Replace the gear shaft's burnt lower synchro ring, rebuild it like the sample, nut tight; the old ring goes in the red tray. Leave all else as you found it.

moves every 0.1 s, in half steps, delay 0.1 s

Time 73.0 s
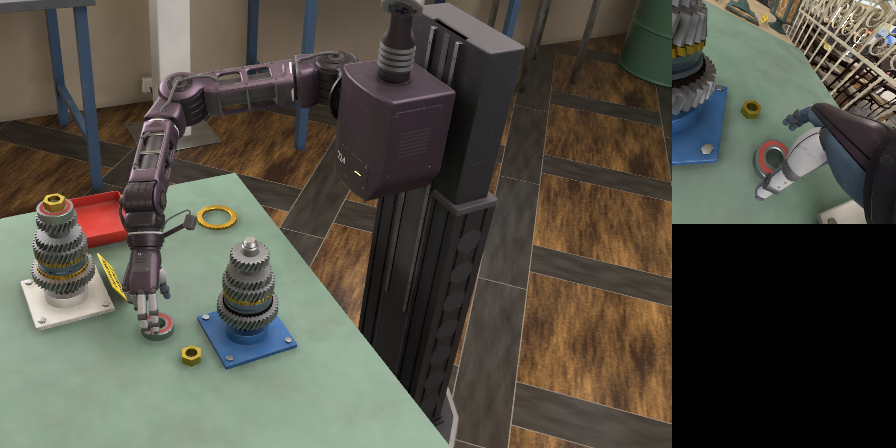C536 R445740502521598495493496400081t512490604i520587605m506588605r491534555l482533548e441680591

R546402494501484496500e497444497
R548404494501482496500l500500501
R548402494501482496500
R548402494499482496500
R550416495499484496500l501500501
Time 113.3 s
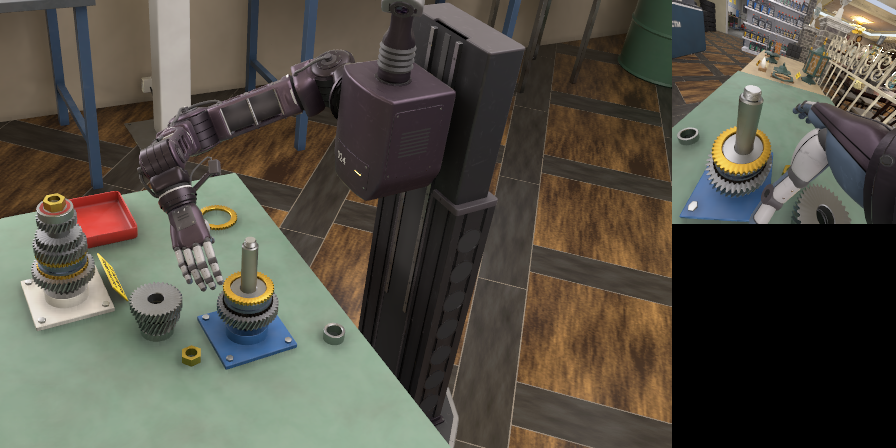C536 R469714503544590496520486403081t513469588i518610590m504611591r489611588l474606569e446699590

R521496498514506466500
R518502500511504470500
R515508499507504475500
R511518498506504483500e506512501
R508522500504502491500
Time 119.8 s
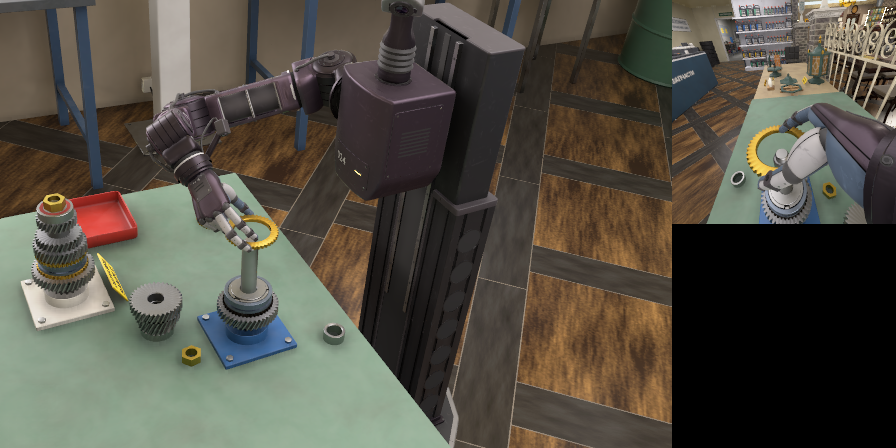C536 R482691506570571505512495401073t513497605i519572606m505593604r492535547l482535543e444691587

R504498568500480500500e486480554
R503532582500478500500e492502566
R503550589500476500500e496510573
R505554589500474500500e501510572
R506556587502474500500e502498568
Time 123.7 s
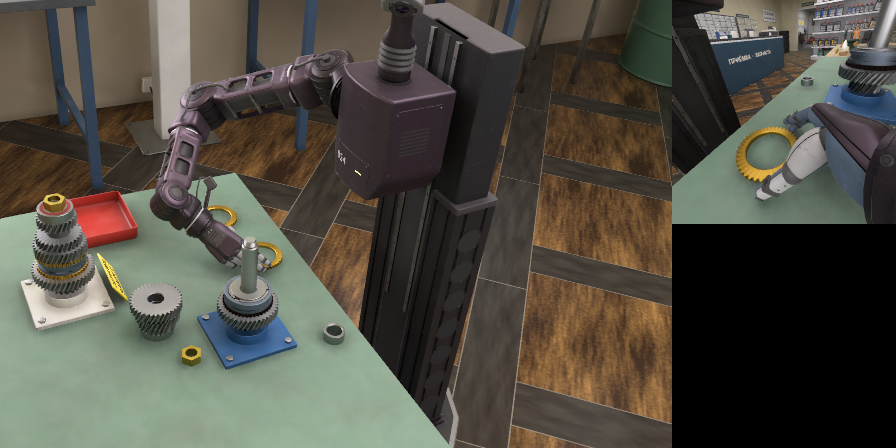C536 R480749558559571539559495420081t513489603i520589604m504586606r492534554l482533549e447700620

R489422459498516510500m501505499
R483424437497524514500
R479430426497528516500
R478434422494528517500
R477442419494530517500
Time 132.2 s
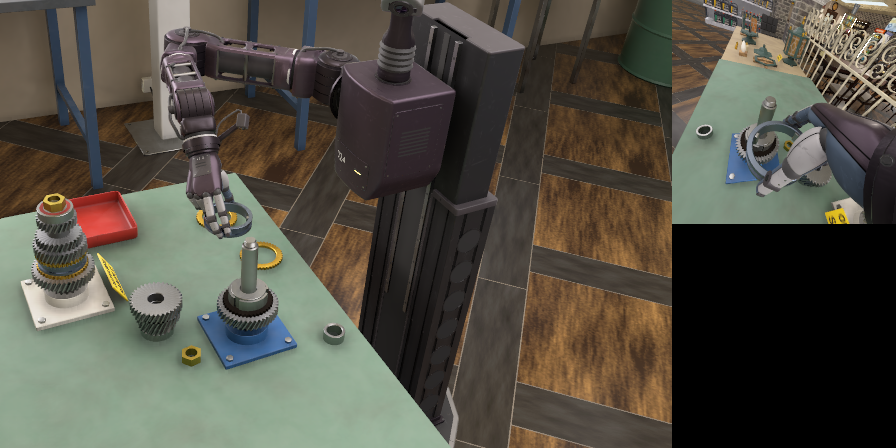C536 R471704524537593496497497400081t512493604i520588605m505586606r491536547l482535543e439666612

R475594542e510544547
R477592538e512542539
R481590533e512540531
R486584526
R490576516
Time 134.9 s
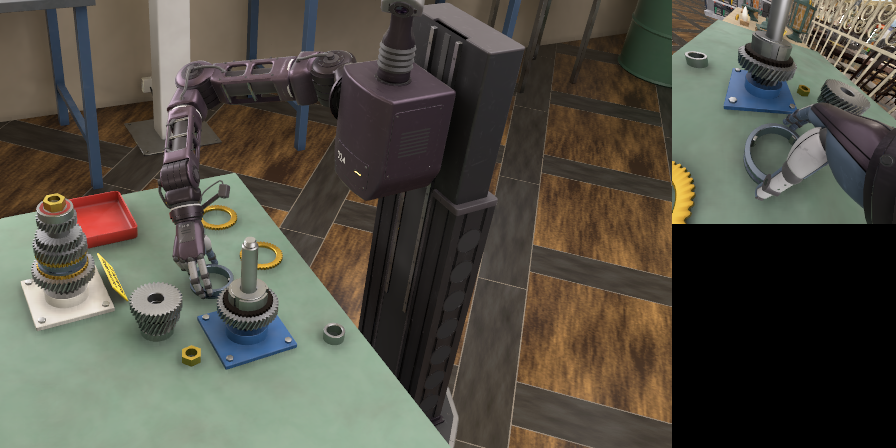C536 R462748536537593496497497400081t512490603i520589604m504589606r491536547l482535543e444689624

R502426433499498494500i500500501r500499505l500498504
R502432416500498492500l500499503
R503436411500496492500r500500502
R505438409500496492500r500500502l501500501
R515450421499498494500l501500501e498480426
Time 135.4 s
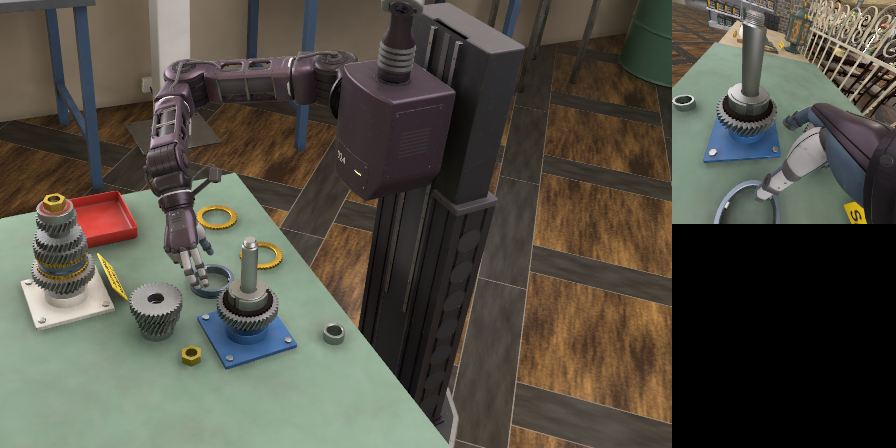C536 R462729520542591497499497400081t512489603i520588605m505589605r491534552l482533547e440682608

R528466437499498494500r500500502l500500501e501482439
R549492462r500500502l500500501
R567516484l500500501
R574524498r500500502l500500501
R569526501r500500501l500500501
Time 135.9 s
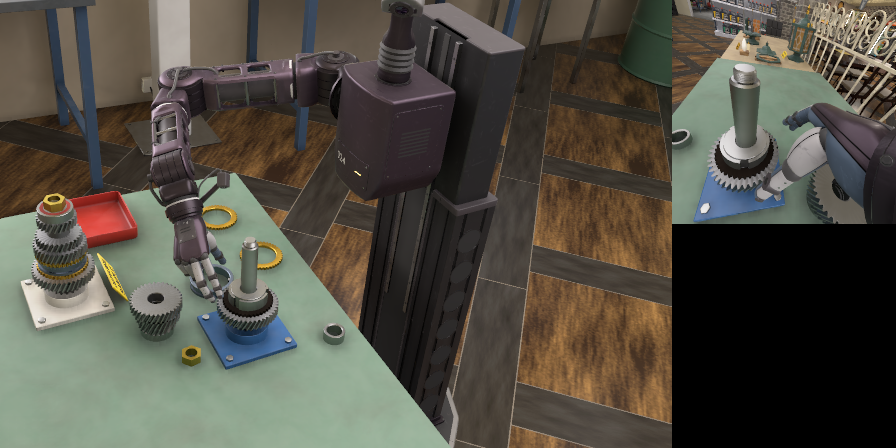C536 R472722504547588498501497400081t512489603i520588605m505589605r492534554l482533548e440679594

R549526498l501500501
R527524500
R510514500
Rl500500501
R502500498
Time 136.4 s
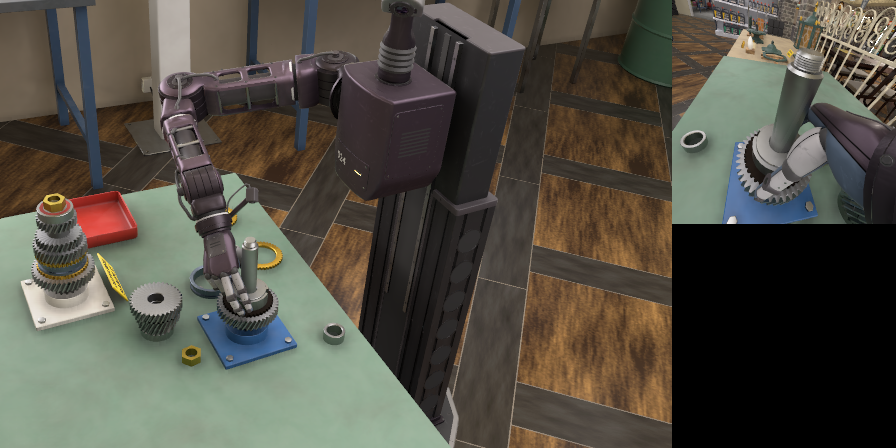C536 R483728504547588498501497400081t512489603i520588605m505589605r492534556l482533549e441681591

Rt500506502i500495501m500494500
Rt500512502i500488501m500488500
Rt500512501i500491500m500488500
Rt500511500i500504499
Rt500504500i500507499m500499500
Rt501514501i499493501m500491500r500500499l500500499
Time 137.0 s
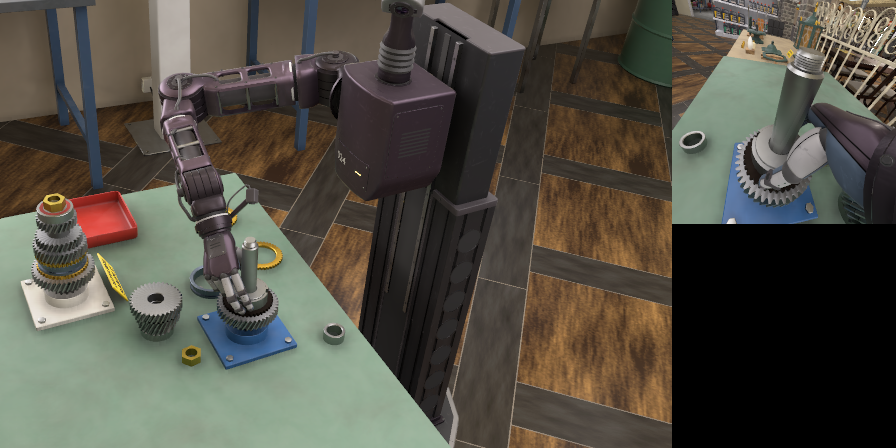C536 R483728504547588498501497400069t512500605i520581606m505582605r492534556l482533550e441681591

Rt502531498i499479501m500482498r500500497l500500498
Rt503544492i499474500m500474497l501500498
Rt503544492i499479500l501500498
Rt503545490i498479499m500473496r500500498l501500498
Rr500500498
Rr500500498l500500498
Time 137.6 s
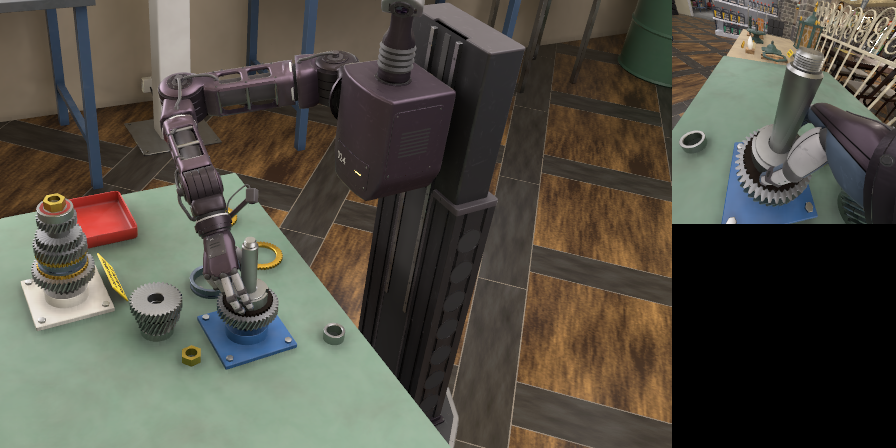C536 R483728504546589498501497400065t513503605i520578606m505582605r492534552l483533547e441681591

hold
R502498500r500500498l500500498
R502488500
R502472498
R502448498r500501498l500501499
R502428500e496458501
R500420498e495454503
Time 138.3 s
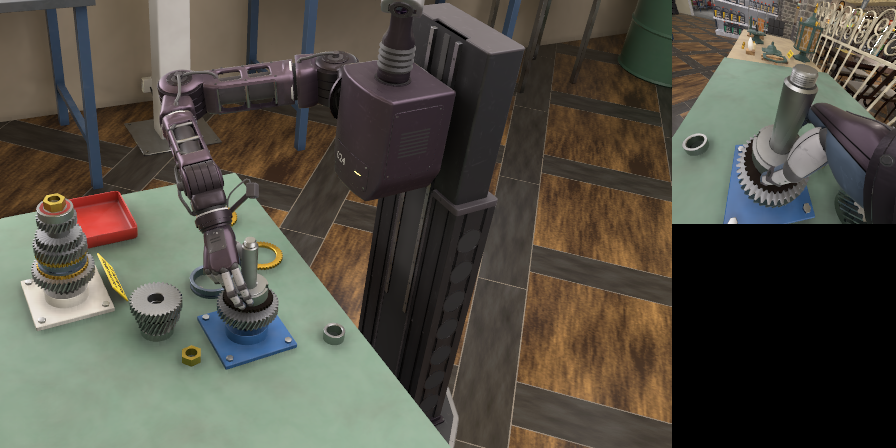C536 R483724504546589498501497400064t511503605i519579606m505581605r492534549l482533544e441679591

R500420498i499478499m500478497r500501499l500501499e496452501
R500422498
R500416500
R500416500
R501422496
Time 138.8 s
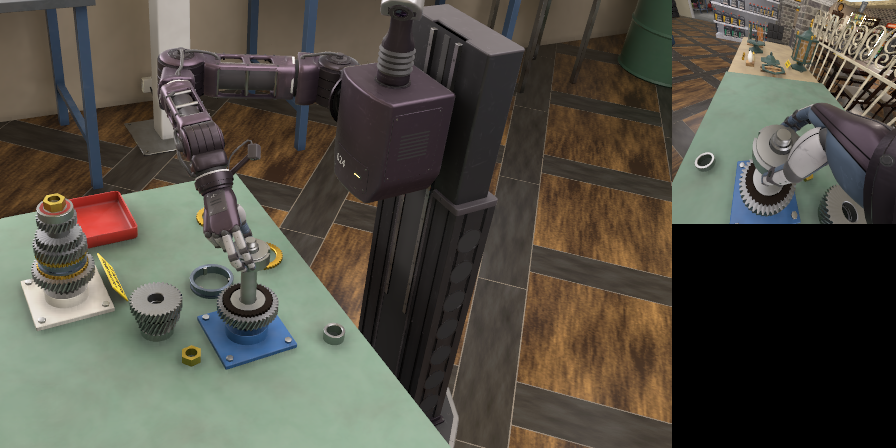C536 R483703504546589498501497400063t511503605i520578606m505579605r492535547l482535543e440667592

R494434482498506500500
R483450464498512500500
R470476438500520500500e511474459
R461500416500528500500t506544490r499501500
R458526409500530500500
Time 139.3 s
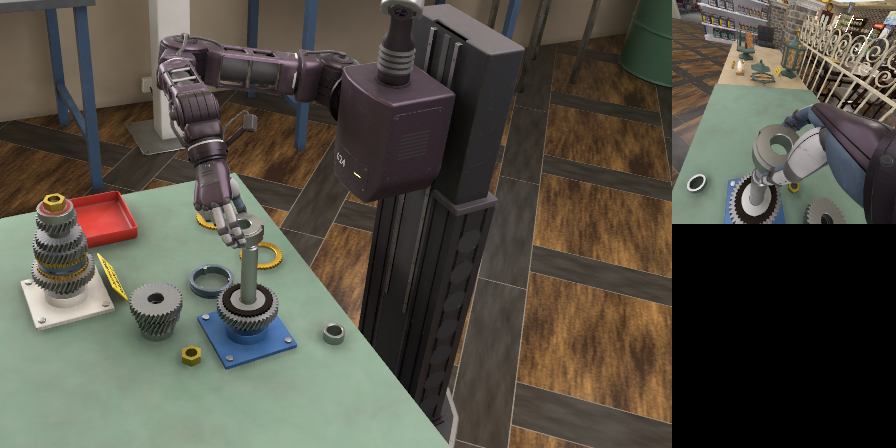C536 R479689496546588493492497400063t511503605i520578606m505579605r492535547l482535543e442659586

R459548415500528500500
R463566426500526502500
R467576435498524502500
R475584445498520502500
R479590455500516502500e521544462
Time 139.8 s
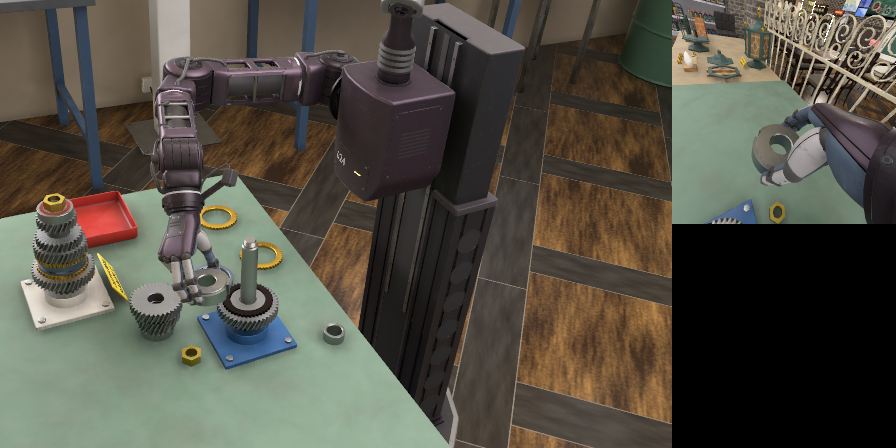C536 R468703474544588483468497405063t512503605i520578606m505578605r491536547l482535543e447665571

R484586468500512502500e519542471
R490580479498508502500e515546477
R496578491498506502500e512548482
R499580496e513550486
R500576498e516552493
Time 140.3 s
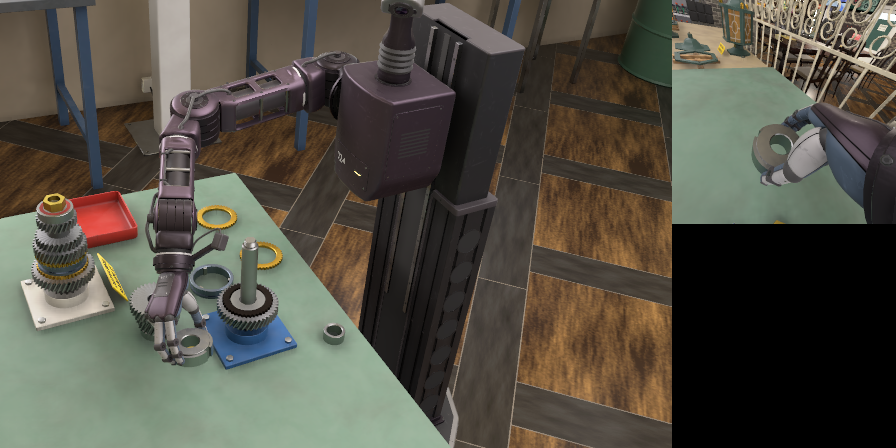C536 R464727465541588478459496409063t512503605i520578606m505578605r491536547l482535543e452678563

R502574500500500500500e518552494
R502566502e517542489
R500554502e514532491
R502534502
R502518502
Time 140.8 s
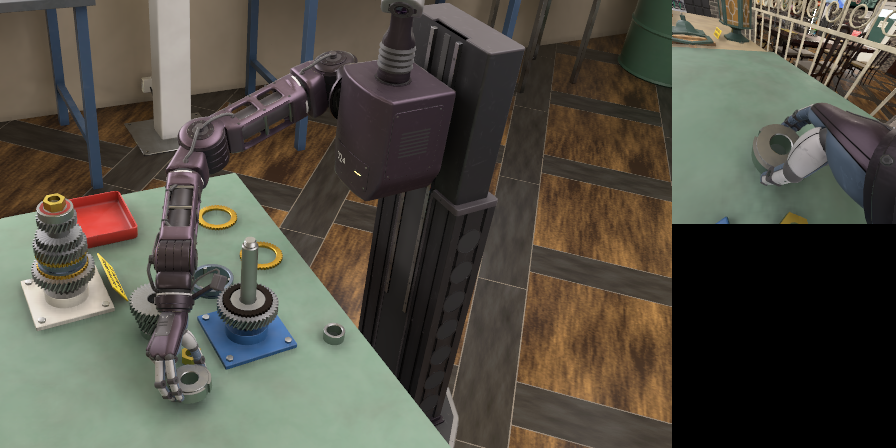C536 R464746465541588478459497409063t512503605i520578606m505578605r491536547l482535543e456690561

hold
R500500500
R500500500
hold
R502502502t502530496i498488500m500488499
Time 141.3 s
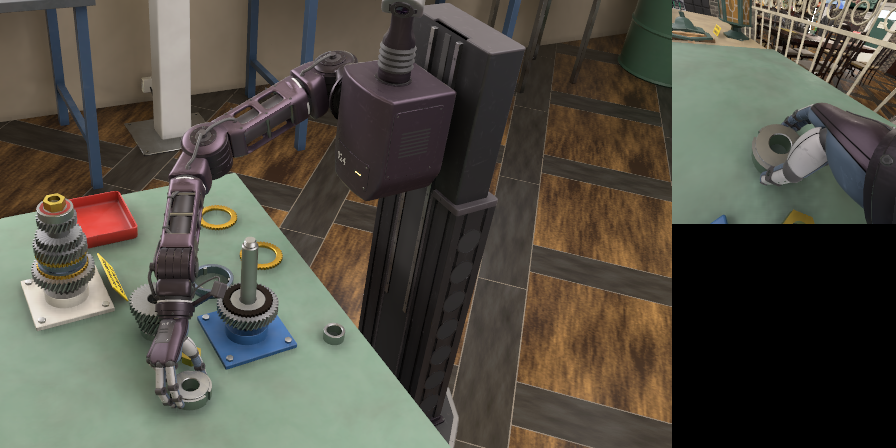C536 R464749465541588477459496409063t513503605i520579606m505579605r491536547l482535543e457692560

Rt501512500i499494501m500494500
R502502500t500499500i500501500m500501500
Rt499497500i500503500m500503500
Rt500497500i500503500m500505500
Rt499492499i500506500m500511500r500498502l500500502
Rt500491498m500508500r501498503l500499503
Ri500503499r500499506l501498505
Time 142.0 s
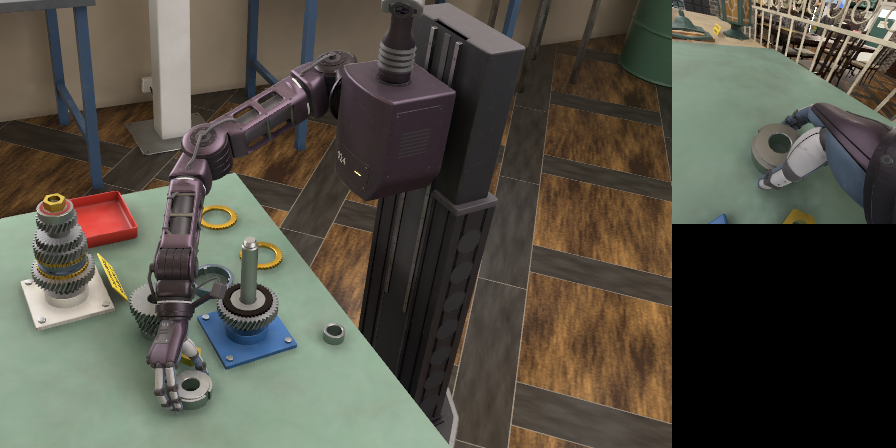C536 R464750465541588478458496409075t513497605i520584605m505585605r491535548l482535543e457692560

Ri500503499l500499503
Rt500498500r500500503l500500502
R502494500r500500502l500500501
R502478500l501499502
R501458504
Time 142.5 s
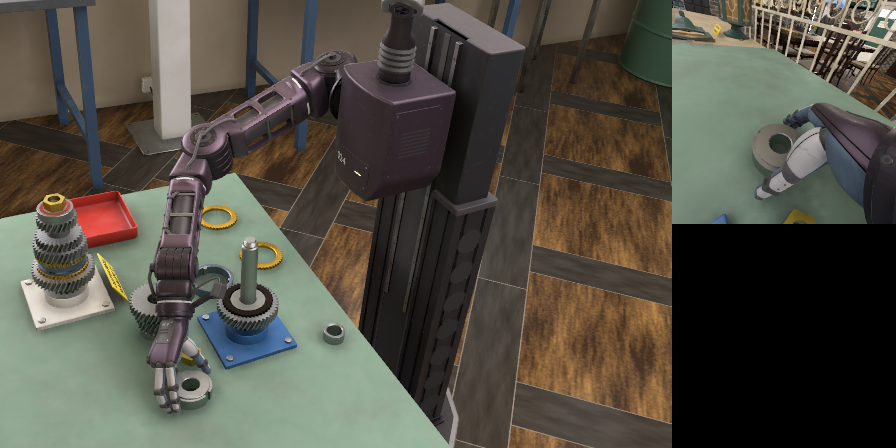C536 R464749465541588478458496409081t513490603i520589604m505590605r492534554l482533548e457692560

R501436516498494498500r500500501
R501420531497486493500
R500416549496478489500
R499420561495472485500
R499430569496468483500
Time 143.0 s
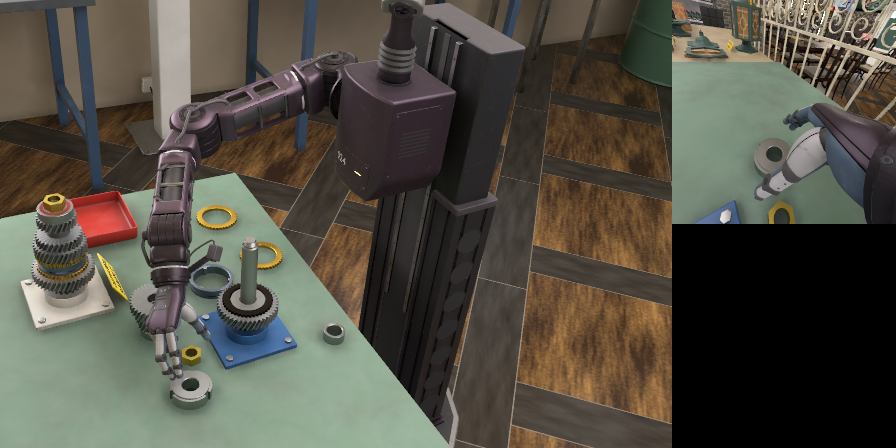C536 R464732471547586480467497406081t513490603i520589604m505590605r492534555l482532550e450685568

R501444572496466483500
R499464571496466483500e485514548
R501484570496466483500e493524541
R504502568496468483500e498530536
R511516564496470483500
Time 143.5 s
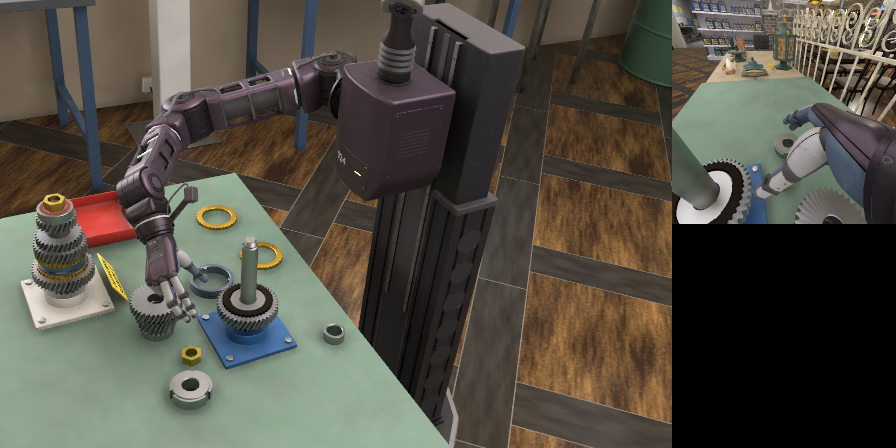C536 R463719491563577493495495400081t513490603i520589604m505590605r492534555l482532550e444687583

R531528548497478487500
R550536531497488493500
R562538518500494498500
R562534507
R551526503
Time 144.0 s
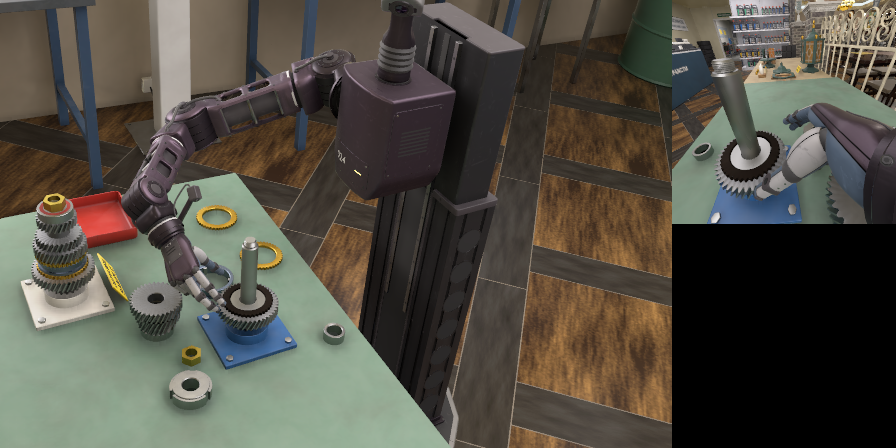C536 R472727503570571502511492401081t513490603i520589604m505590605r492534555l482532550e445696590

R538518502e501506506
R530512502
R526508502
Rt499500500
Rt498503501i499498501m500497501
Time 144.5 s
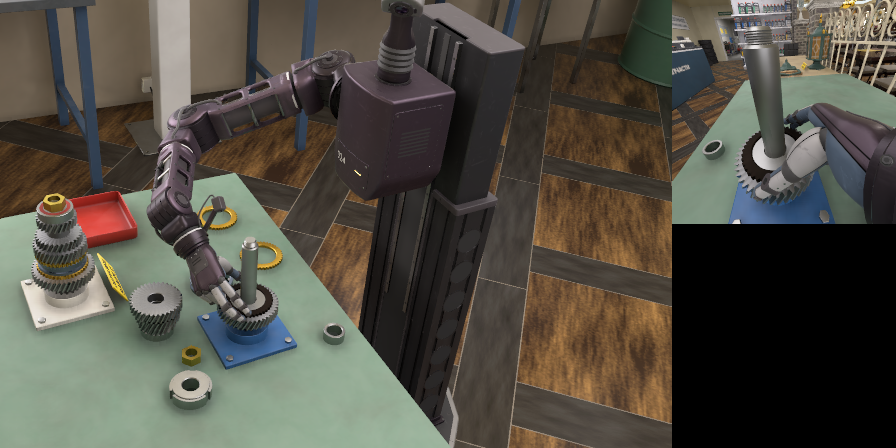C536 R481731504570571503511493401081t514489603i520589604m505592605r492534555l482532550e446698591

Rt498510501i499492501
Rt498512501
Rt499500500i500495500m500498500
R506506499500500498500t498500500i500498500
Rt498513502i500497501m500493501r500500499
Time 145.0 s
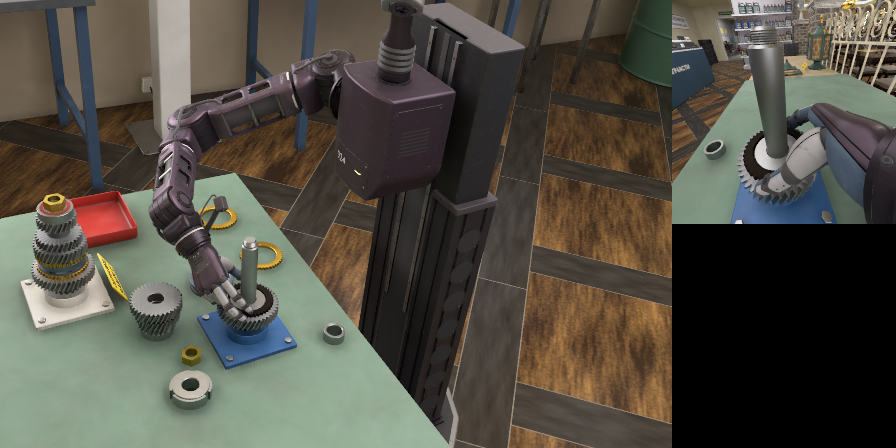C536 R482731504570571502511492401081t514492603i519581605m505592605r491534556l482532550e446698591

Rt499522502i500494501m500490501r500500497l500500498
Rt499527502i500492501m500487501l501500498
Rt499526502l501500498
R506506501m500486502r500500498l501501498
R503506503504500499500r500500498
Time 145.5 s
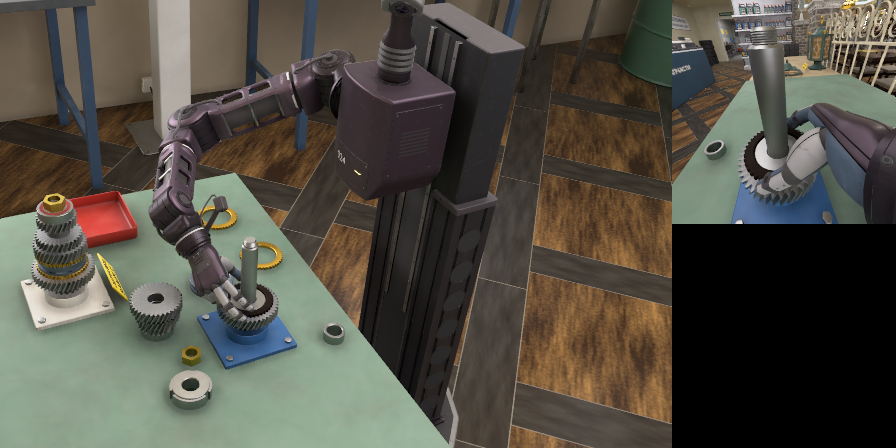C536 R482731504570571503512492401079t514493604i520575606m505592604r491534553l483532548e446698591

R503506503r500500498l500500498
R503504503504502501500
Rr500500498l500500498
R504502501
Rr500501498l500501498
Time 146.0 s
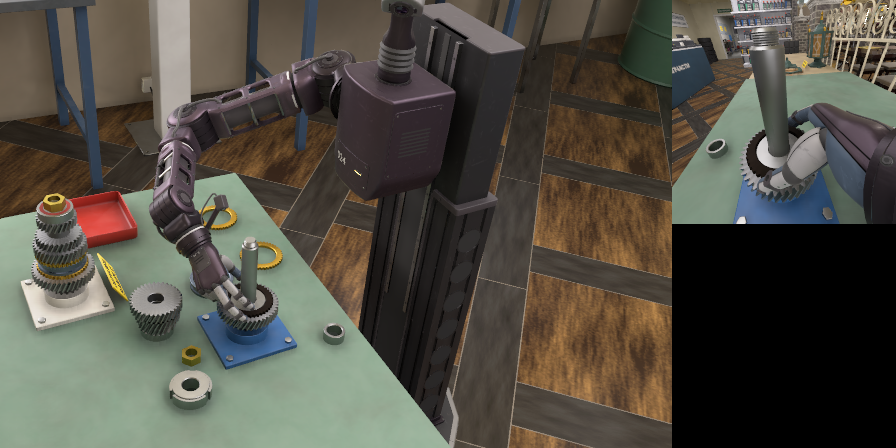C536 R482731505570571504511494401077t513495604i521575606m505595604r491534551l482533545e446698592

hold
Rr500501498
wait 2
R502498500
R502492498
R500486498
R500474498
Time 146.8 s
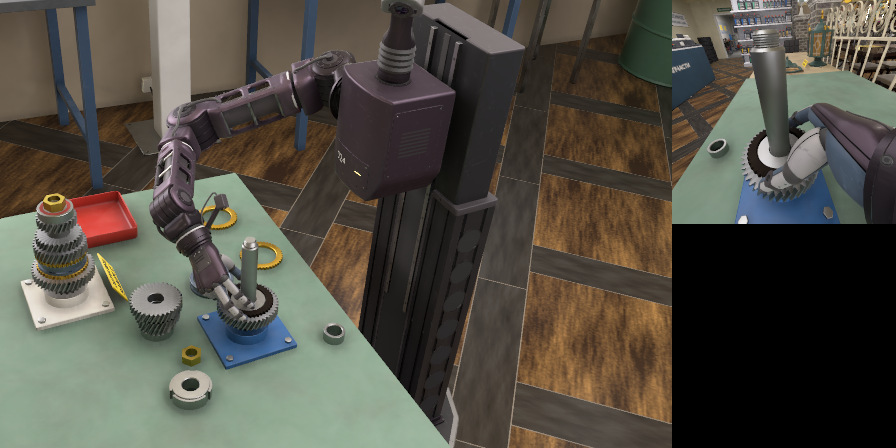C536 R482730505570571505511495401075t511496604i520573607m504596604r491535548l482534543e445697592

R500456498500500500500i500499500r500501499l500501500
R502434498t500519500m501484501
R502412500e484448501
R502398500m501482502e484438499
R502392498e487436493
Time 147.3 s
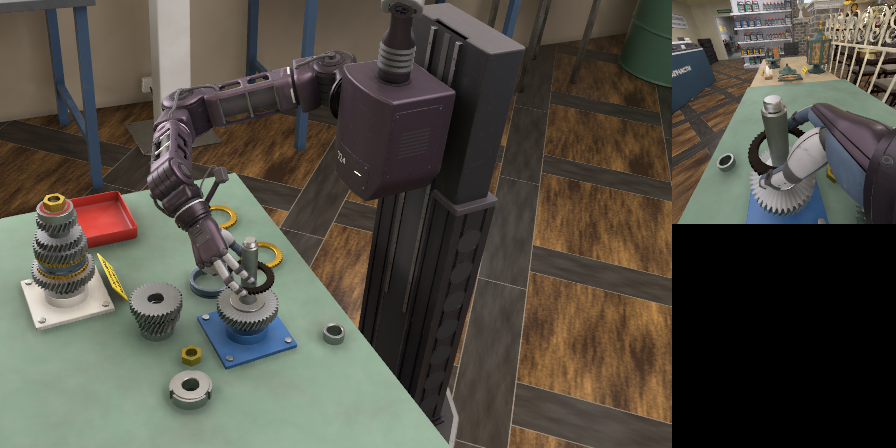C536 R482713505570571504511495401071t512500605i520571607m504595604r492536547l482535543e443690592

R502394500
R497400505500504500500
R486412515500512500500
R469446530500522500500t499517501m502482502
R454480543500530498500
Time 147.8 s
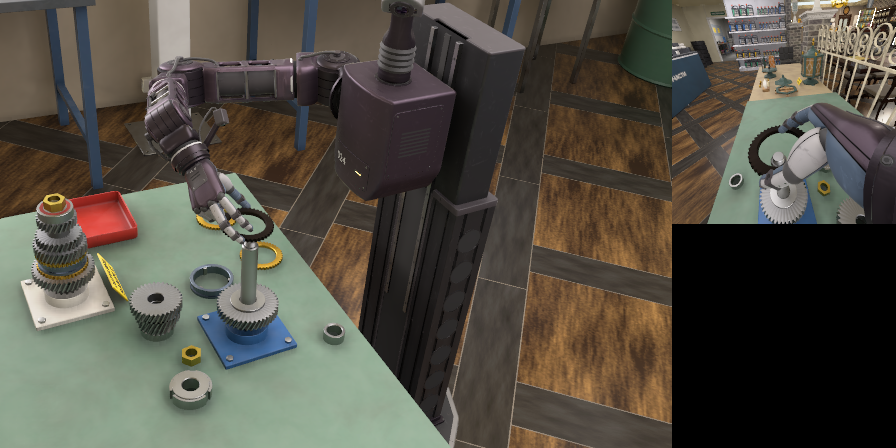C536 R479688507570571500505495400071t512500605i520571607m504595604r492536547l482535543e440674593

R446510550498534500500e498492585
R444524551500536500500
R446528550500536500500
R446530550500536500500
R446530550500536500500
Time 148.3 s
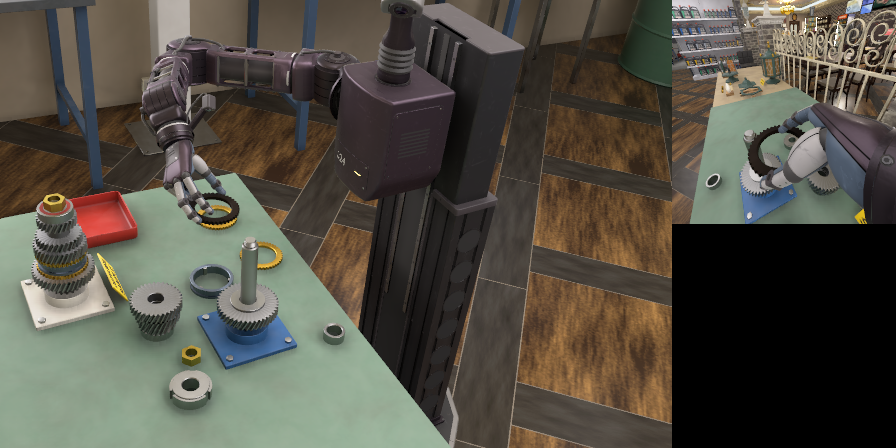C536 R464692519567571477472495404071t511499605i520571607m505594604r492536547l482535543e440672616

R444528549500538500500
R446528550500538500500
R446528550500536500500
R446530550502536500500
R447528548502536500500e527492555
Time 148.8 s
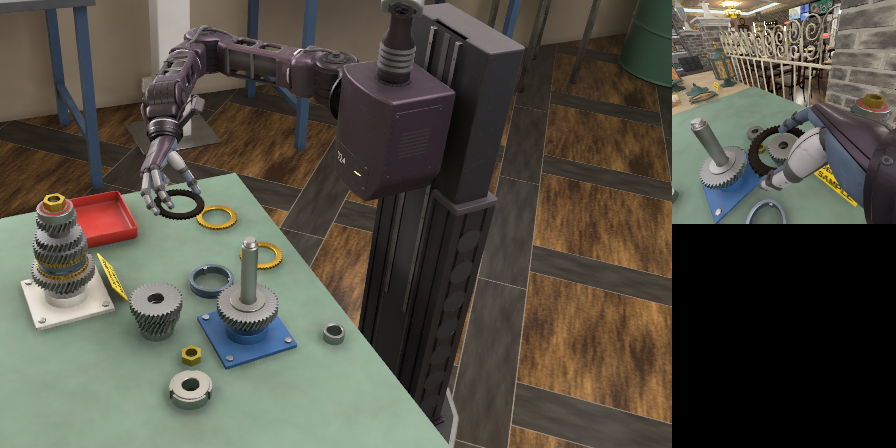C536 R448700532555570455441495420071t511499605i520571607m505594604r492536547l482535543e445674636

R447528548500538500500
R446528550500538502500t502518500m500481502
R446530550500538502500
R446528550500536500500
R447528548500536500500
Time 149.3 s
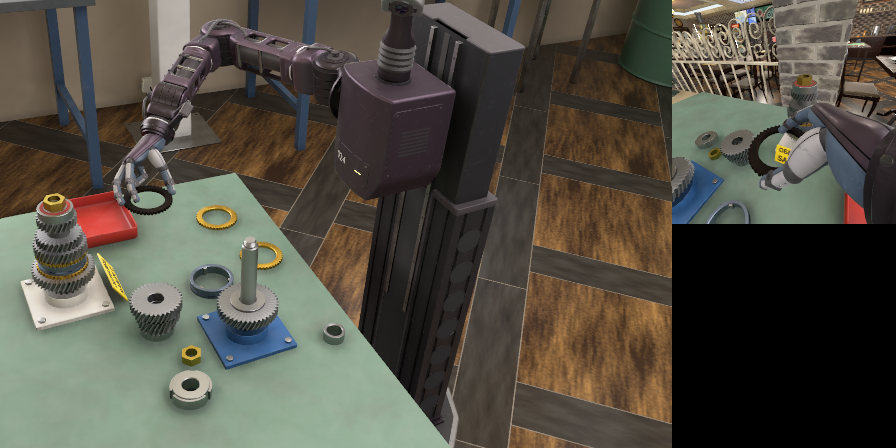C536 R433708544538571440419494442071t511499605i520571607m505594604r492536547l482535543e453674649

R445528547502538500500
R445528547502538500500
R447528548500538500500
R447530548500538500500
R447530548500538500500
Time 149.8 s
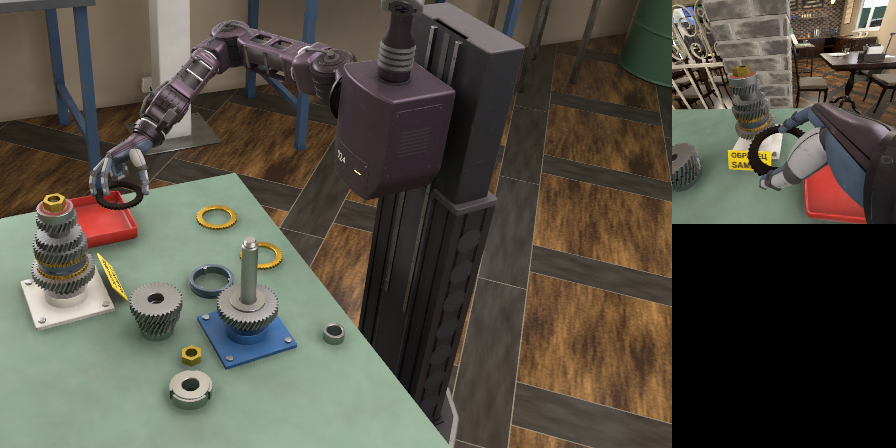C536 R416717558513571430403495476071t512499605i520571607m505594604r492536547l482535543e458677655

R445528547500538502500
R445530547500538502500
R452538543500536500500t500517501
R459546536500530500500
R475546521500518500500
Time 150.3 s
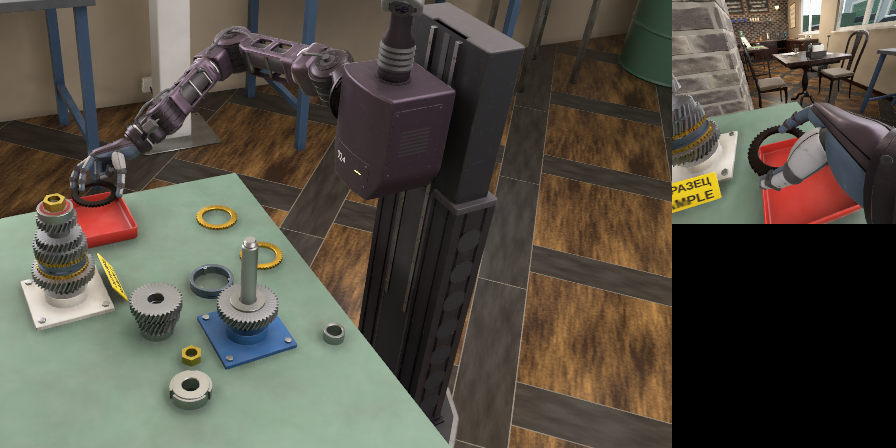C536 R400726571489570430401495510071t512499605i520571607m505594604r492536547l482535543e460681657

R490538506500508500500
R500522500
hold
R502498498
hold
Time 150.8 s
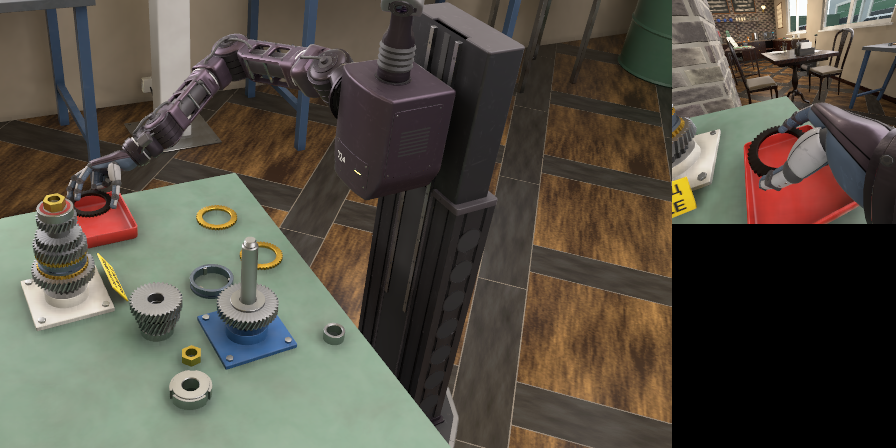C536 R397733572485570430401495516072t512499605i520571607m505594604r492536547l482535543e459685655

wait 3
R500496498
hold
Rt499518500
hold
hold
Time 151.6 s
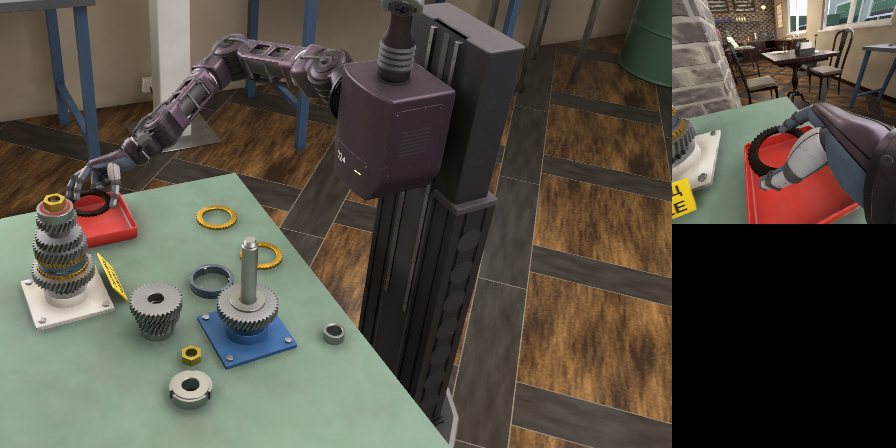C536 R397733572485570430401495516072t511499605i520571607m505594604r492536547l482535543e459685655

R500514500e497498497
R498532500
R498546500
R500552498
R500548498
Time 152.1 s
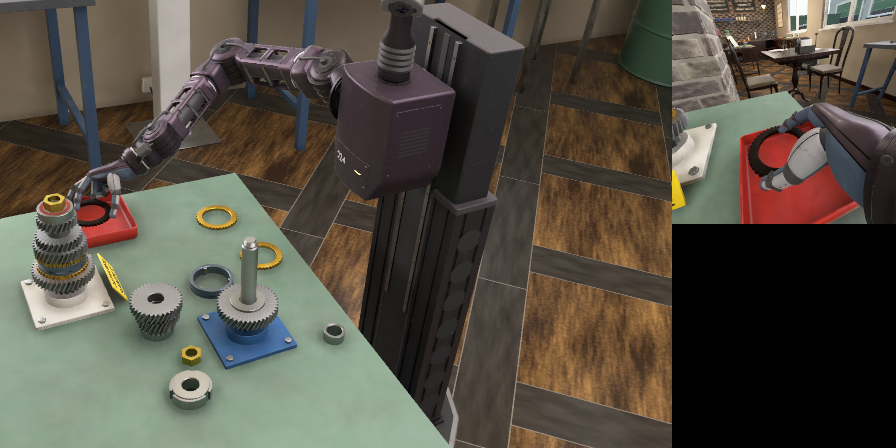C536 R397741572485570430401495516072t510499604i520571607m505594604r492536547l482535543e458687653

R500538500
R502526500
R502516500
R502506498
hold
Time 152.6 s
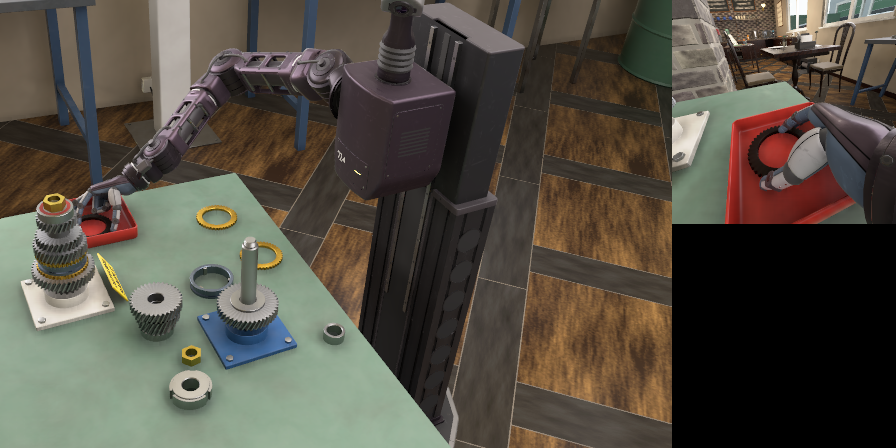C536 R396749572485570430401495516072t511499604i520571607m505594604r492536547l482535543e458692651

hold
Rt499513501m501488502
Rt500504501m500495501
Rt500499500i500501500m500499500
Rt499497500i500504500m500499500
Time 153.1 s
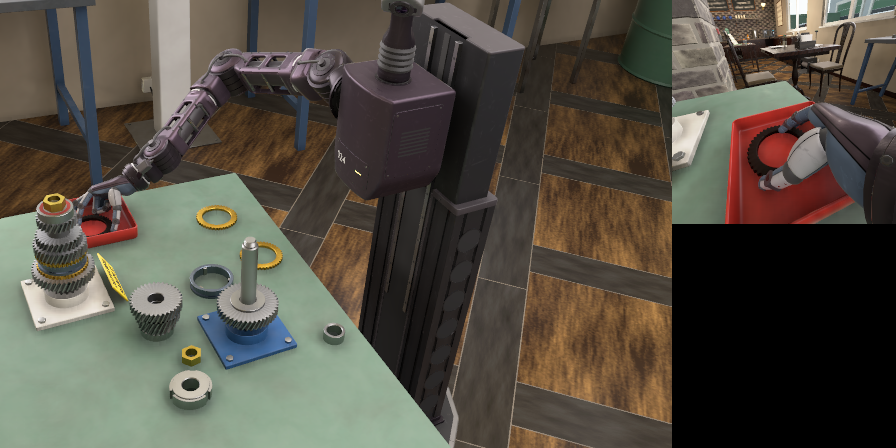C536 R397749572486570430401495516073t512498605i520571607m505595604r492536547l482535543e458692651

Rt499497500i500506501m500499500
Rt500493499i500510500m500497501r500498502l500500501
Rt500492498i500509499m501495502r500499503l500498505
Rt500495498i500509497m501494501r500498506l500499503
Rt500499500m501494501
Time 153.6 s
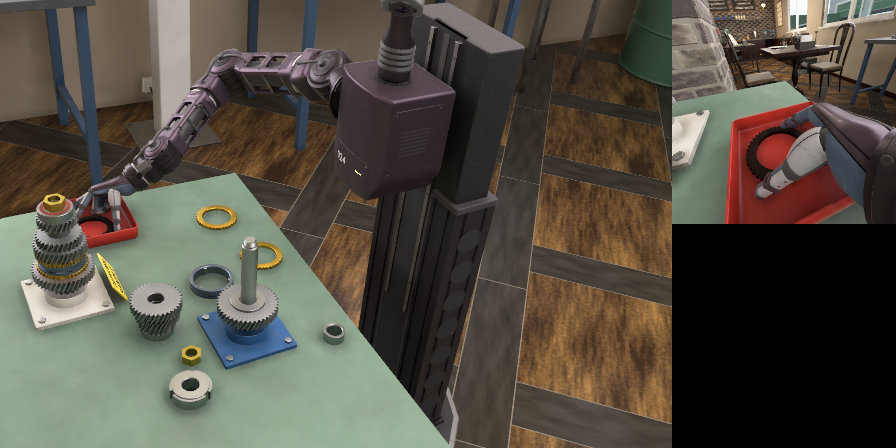C536 R397749572485570430401495516081t512489603i520583606m505593605r492535550l481533546e458692651

Rm500495501r500500503l501499502
Rr500500502
Rr500500502l501499502
R503488507
R503470513l500500501
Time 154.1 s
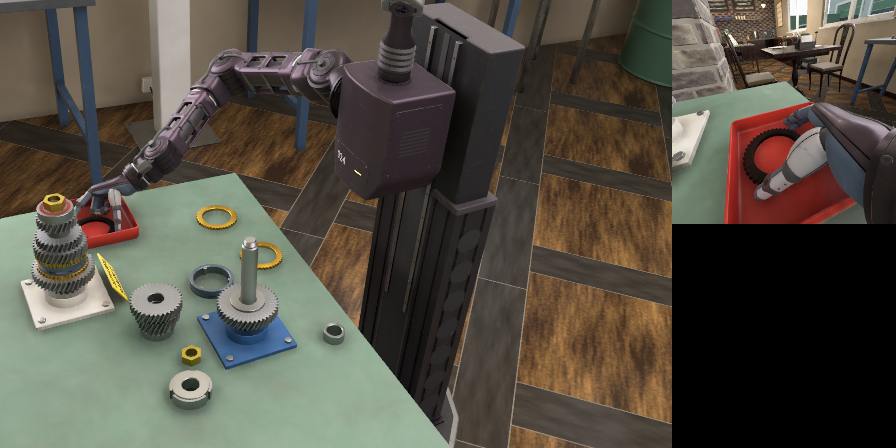C536 R397749572485570430401495516081t512489603i520588604m506588606r492534555l482532549e458692651

R504440509m500500499
R503418503m500502499
R509416504500492500500l500501501
R517424506500480500500m500502500
R527448508500470500500
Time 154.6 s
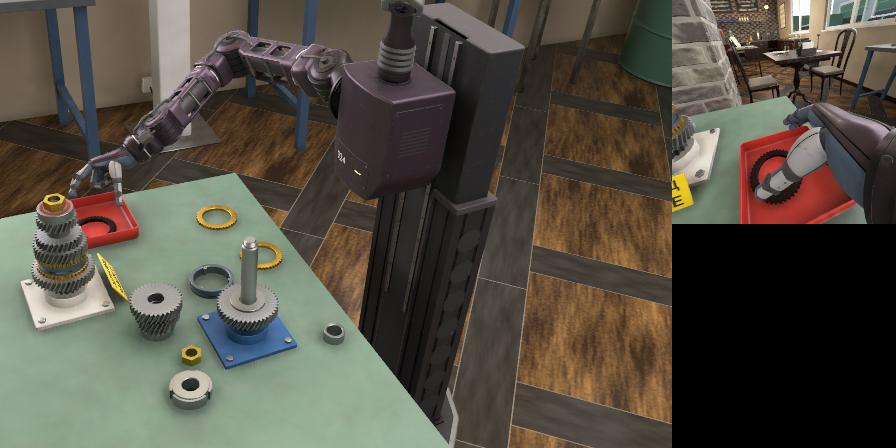C536 R398732575488570430401495512081t512489603i520588604m506589605r492534555l482533550e460683656

R531470509500464500500
R531488509500466500500
R529496508500468502500
R525500507500470502500
R521502507500474500500
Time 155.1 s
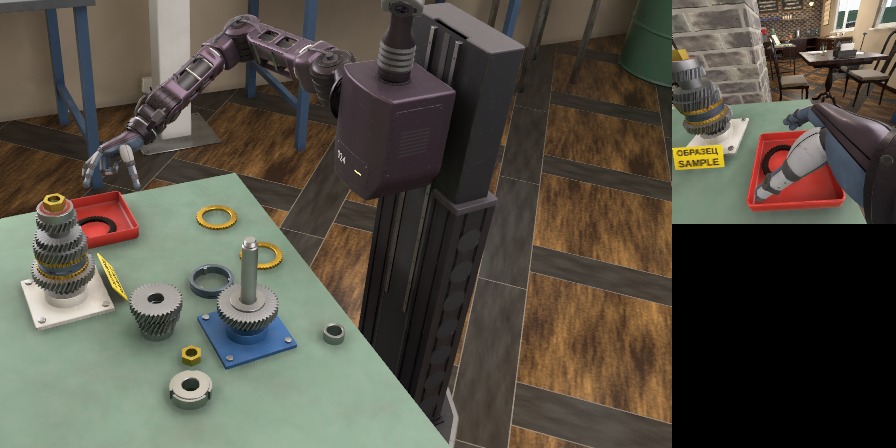C536 R406726577509570430402494482081t512489603i520588604m506590605r492534555l482533550e464675662

R520504504500476500500
R522504503500476500500
R528506504500472500500
R534508505500466500500
R534508505500462502500
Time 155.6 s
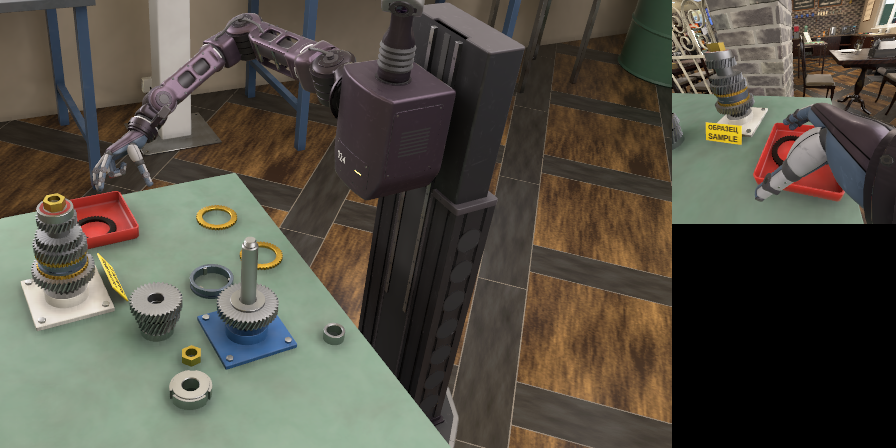C536 R413727580526570434409495459081t512489603i520588604m506590605r492534555l482533550e466675663

R534508505500460502500
R534508505500460502500
R533508507500462500500
R533510507500462500500
R533512507500462500500
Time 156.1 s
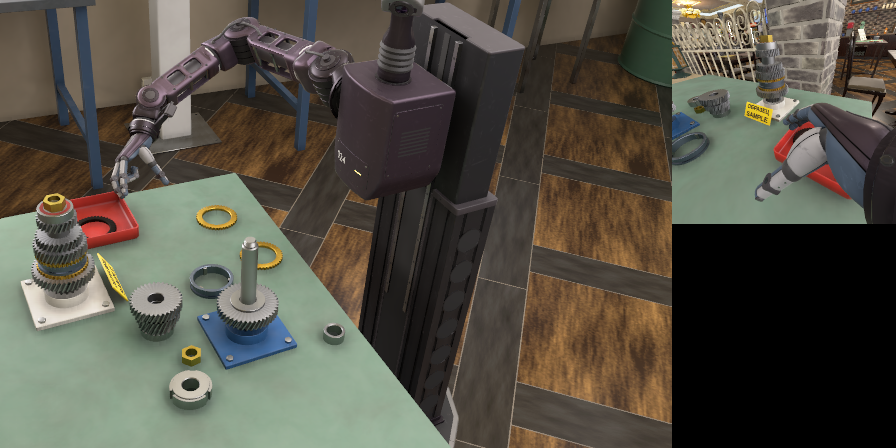C536 R422730583547570447429494429081t512489603i520588604m506590605r492534555l482533550e465677662

R533510507500464500500
R534510505500462500500
R534510505500462500500
R534512505500462500500e483506482
R533510507500464500500
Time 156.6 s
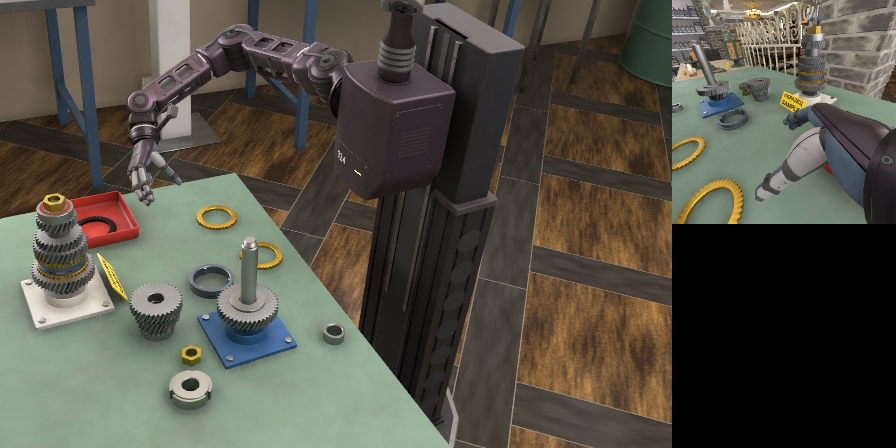C536 R432733585563570466458493409081t512489603i520588604m506590605r492534555l482533550e462680659

R534510505500464502500
R536512506500464502500
R536510506500462500500
R536510506502462500500
R534512505502462500500e486504481
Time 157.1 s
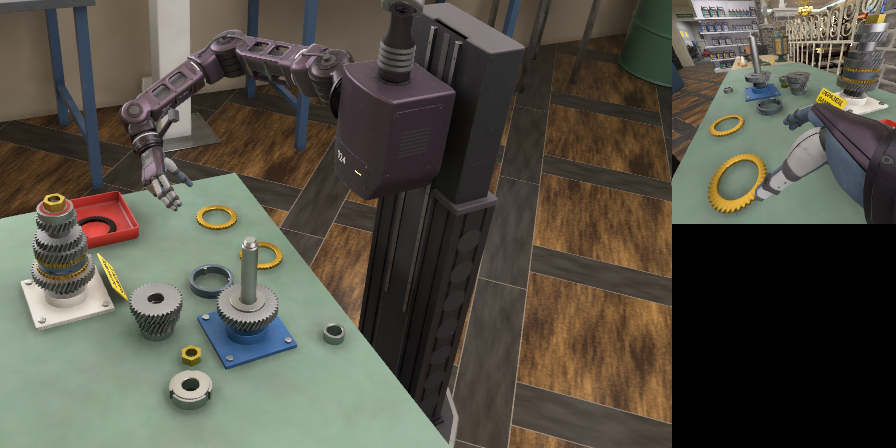C536 R441736588570571488492492401081t512489603i520588604m506590605r492534555l482533550e458682654

R534514505500466500500e486504481
R530520504500470500500
R521528505500480500500
R512530501500488500500
R504518499
